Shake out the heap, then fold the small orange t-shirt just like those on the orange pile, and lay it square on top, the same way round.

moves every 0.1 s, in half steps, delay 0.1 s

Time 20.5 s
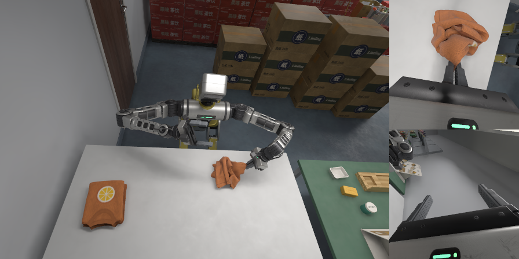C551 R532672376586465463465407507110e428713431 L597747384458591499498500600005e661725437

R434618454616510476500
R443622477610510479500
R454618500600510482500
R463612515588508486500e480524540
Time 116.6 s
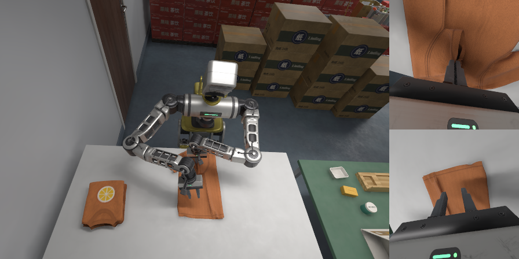C551 R526749340526592469404526499034e448711387 L533768401515599500401515498003e593709378

L514454500
L519456501501500496500
L523460502e514470497
L528462502e525456495
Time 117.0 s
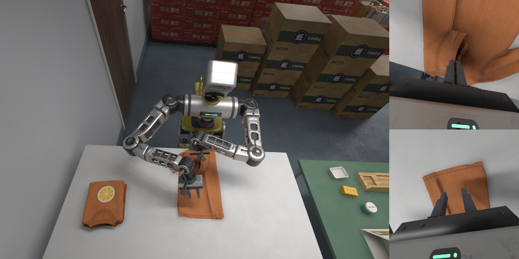C551 R526749340526592469404526498034e448711387 L536758401517599501402517498003e594704377

L533464501500500500500e530450499
L538466502e536462501
L540466501
L538474502
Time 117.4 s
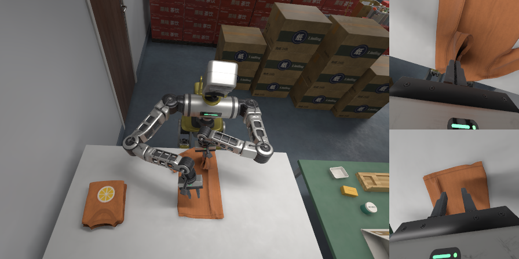C551 R526749340526592469404526498034e448711387 L544750402517599501401517498003e601695377

L529480501
L510494500
L490508500
L476520500
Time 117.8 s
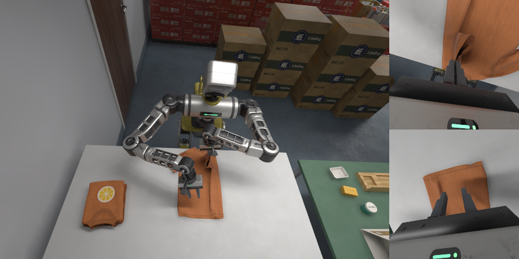C551 R526749340525592469404526499034e448711387 L548747402517599501402517498003e607693378

L466526500
L464528499
L464532499
L468534500
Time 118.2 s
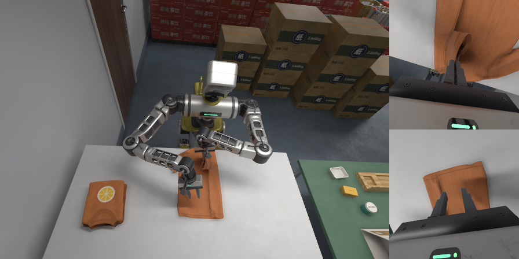C551 R526749340525592469404526499034e448711387 L541753402518598501402518498003e600696377

L471536499
L474538499
L478538500
L484534501
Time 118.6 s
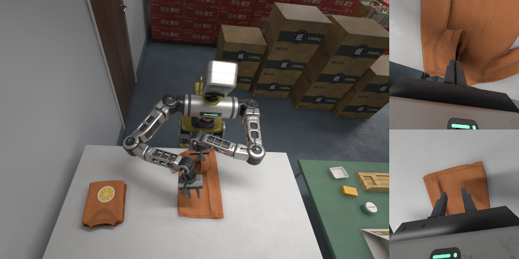C551 R526749340525592469404526499034e448711387 L535761401517598501402518498003e594700377

L490528500
L493526500
L493524500
L496518499
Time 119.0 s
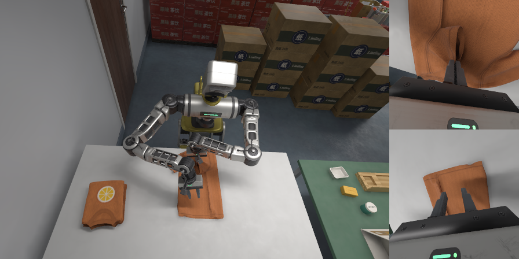C551 R526749340525592469404526498034e448711387 L533767402517598501402517498003e591704377

L497512501
L497506501
hold
L500500500
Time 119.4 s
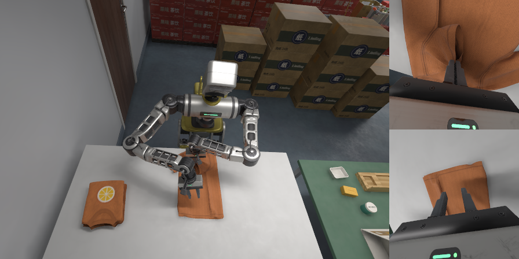C551 R526749340526592469404526498034e448711387 L532770402517598501402517498003e590706378

hold
L500500500500500500510
R493500503502498504500 L500500500500500500506
R485500504504498505500 L498500499500500500503
R475500505504500505500 L497500501
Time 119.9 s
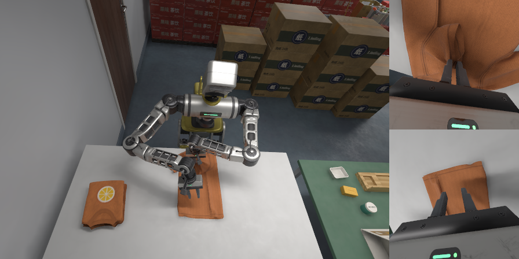C551 R525749340525592470403525498034e448711387 L532770402517598501402517498007e590706378

R469498506504500505500 L496500499500500500510
R464498509504498505500 L496500499
R460500509504498505500 L493500500
R454500510507498505500 L488500499
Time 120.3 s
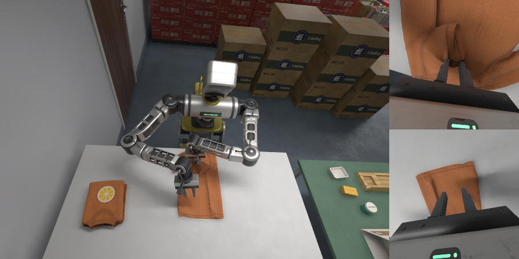C551 R519749342521594473402522498034e444710389 L531770401517598501402517498024e589706378

R449500511507498505500 L484498499
R440500512504500505500 L478496500
R434500515504500505500 L476496500500500500503
R433500516504500505500 L480494498
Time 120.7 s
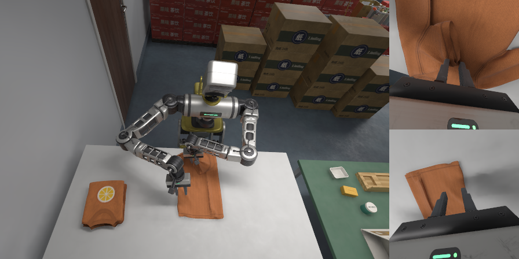C551 R508749344518595477402518498034e437709394 L528769401517599501402517498024e586706378

R437500517507498505500 L487492498
R437500520507498505500 L497484493498500503500
R435500523507500505500 L507476490495502507500
R433500529508500503500 L514464483496500509500
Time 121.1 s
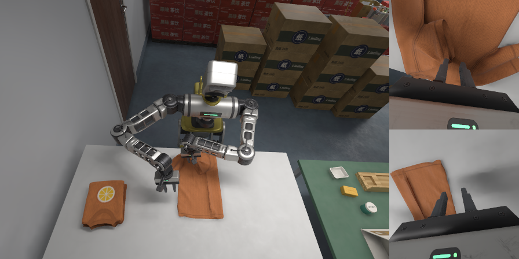C551 R494749348515597480401515497034e429708403 L525767401517599500401517498027e584705379

R434500532509500504500 L519456479497500508503
R439500535509498504500 L523452474497500508500
R445500537509498504500e476484542 L523452470497500508500e543470494
R459500537509500504500e479484537 L523460467495500507500e543470498
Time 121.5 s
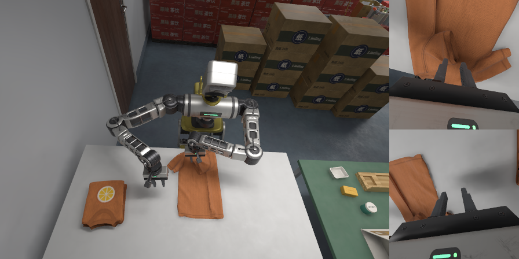C551 R479749354513598486401513498034e422706413 L529758396510599497401510498030e592700377

R474500538508500503500 L520470465495502507500
R488502542508498503500 L517482458494502505500
R497502547509498504500 L514490451489500505500
R500504549510500502500 L512494440488500504500
